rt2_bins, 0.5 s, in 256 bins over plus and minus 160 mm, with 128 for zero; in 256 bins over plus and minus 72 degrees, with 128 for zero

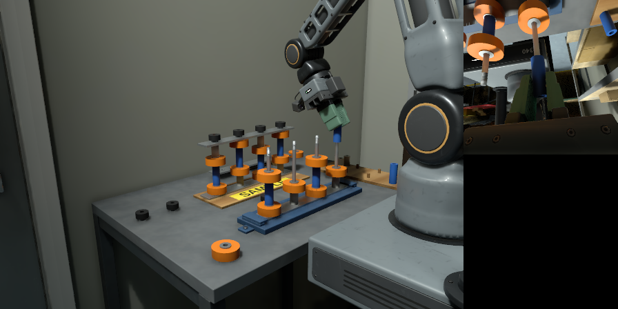R 334 -99 1033, -54 1 -84, 0 -100 -1, 16. Base. Camera -170 634 1182, 75 -62 -25, -64 -77 -3

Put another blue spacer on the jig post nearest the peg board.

0 128 128 84 128 128 128 255 128 128 128
